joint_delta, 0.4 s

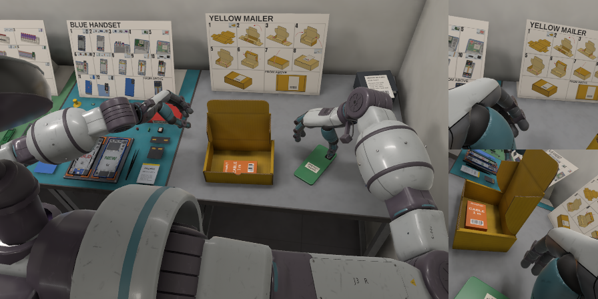R joints 35 63 -16 98 92 -68 -49, 622 -449 89, 0 0 -100, 52 85 0, 89, tips 20 3 152, 31 113 155, 5 112 155. L joints 63 40 -63 120 23 -60 98, 663 -31 133, 11 -63 -77, -98 -18 0, 36, tips 22 -30 153, 30 -86 155, 6 -86 155. Torso joints 496. Base. Camera -84 -364 986, 58 17 -79, 16 -98 -10

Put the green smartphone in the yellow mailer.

R466509515501512519486499t500501500i499499500m500500500 L500500500500500500500501t500500500i500499500m500500500
